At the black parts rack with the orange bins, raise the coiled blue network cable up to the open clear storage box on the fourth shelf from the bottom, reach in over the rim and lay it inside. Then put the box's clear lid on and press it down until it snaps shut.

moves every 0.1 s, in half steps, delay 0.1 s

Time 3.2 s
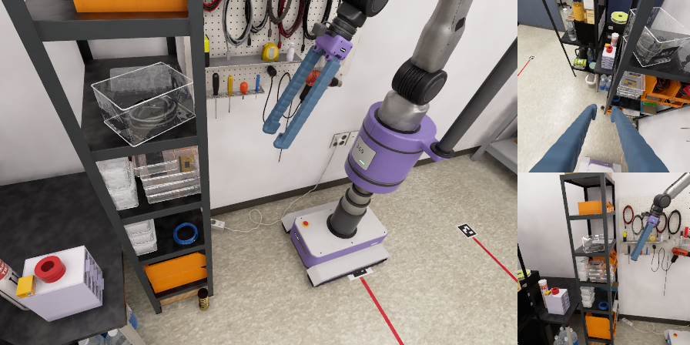C546 R530636413461590483458500591047e648478477

R463594532496496513500
R462594534496498513500
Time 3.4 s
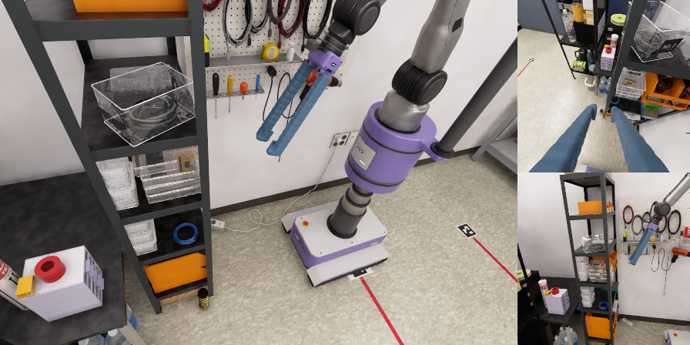C546 R526647416457588480457500590047e642479475

R461594532494498511500
R460592532494496511500
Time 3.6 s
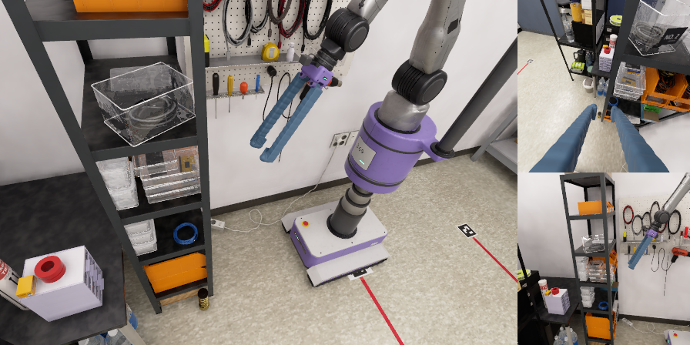C546 R522657419454586478456499590047e634482473

R456590537494496511500
R454590538494498511500
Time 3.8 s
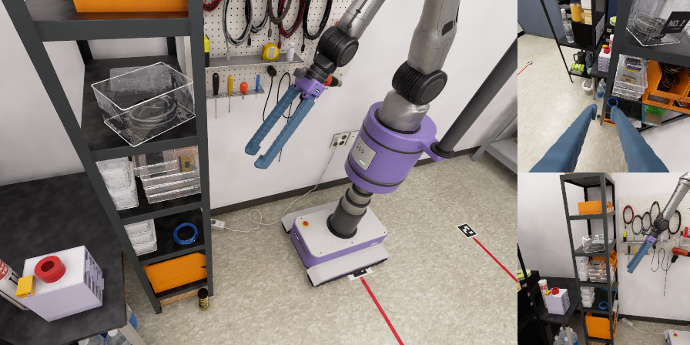C546 R518668422451584475455500589047e623485471

R456592533496498511500
R455590529496498513500
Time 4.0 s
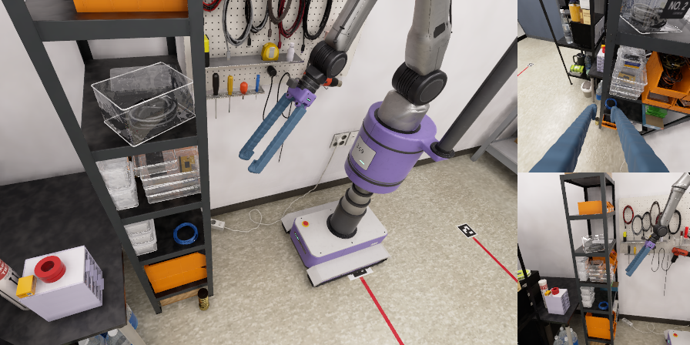C546 R513678426449581473454501589047e611491470

R456588525494498513500
R460584522494498511500
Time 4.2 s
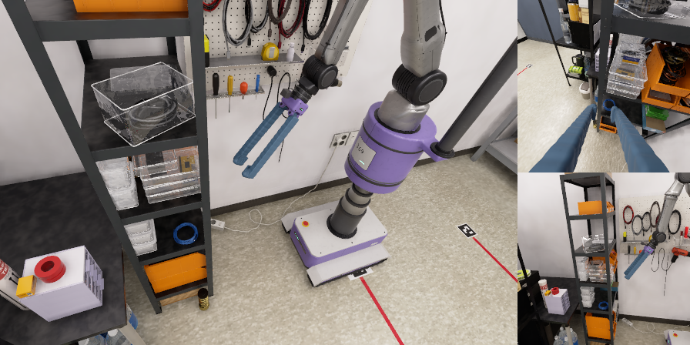C546 R508688429446579471453500588047e598498469

R459582520494498511500
R458580516494498511500
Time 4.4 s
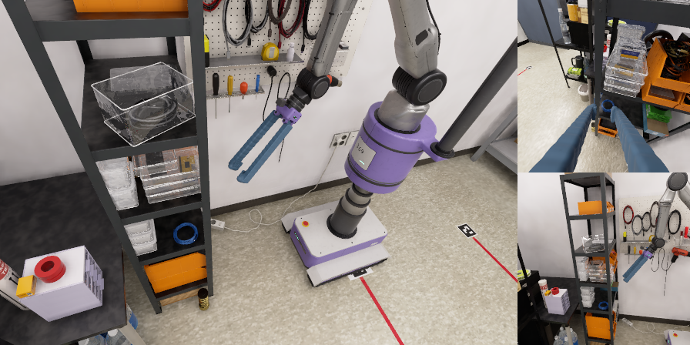C546 R503697431444576468452501588047e585508469

R458580514492498512500
R458580512493498514500
